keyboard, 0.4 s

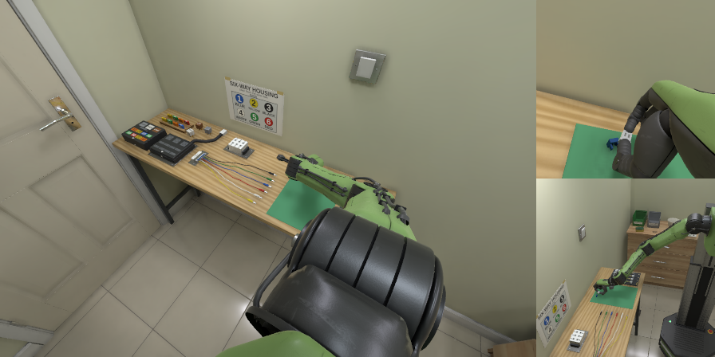R 172 689 661, 5 95 30, 74 -24 63, 4, tips 18 33 106, 18 59 108, 6 45 65, -10 42 58. Head -55 48. Camera 1527, 0 74 67, 100 0 0

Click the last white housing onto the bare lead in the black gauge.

> d1 r2 q16 l3 x4
